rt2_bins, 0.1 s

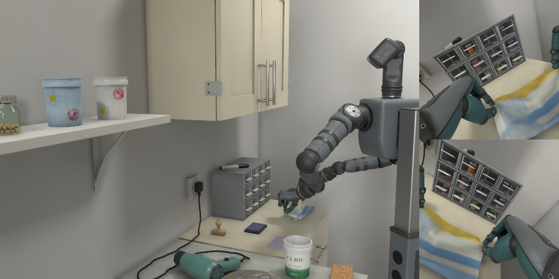R 432 165 49, 8 37 -92, 68 65 33, 0, tips 15 34 124, 19 47 124, 6 45 62, -10 43 56, -22 42 51. L 303 313 46, 40 0 -92, -75 -58 -33, 0, tips 15 -32 124, 17 -47 124, 7 -45 63, -10 -43 56, -22 -42 51. Camera -1285 1165 621, 94 -30 -15, -31 -95 -1

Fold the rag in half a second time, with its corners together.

0 129 128 128 128 128 128 255 128 128 128 128 128 128 128 128 128 128 128 128 128 128 128 128 128 127 128 128 128 254 128 128 128 128 128 128 128 128 128 128 128 128 128 128 128
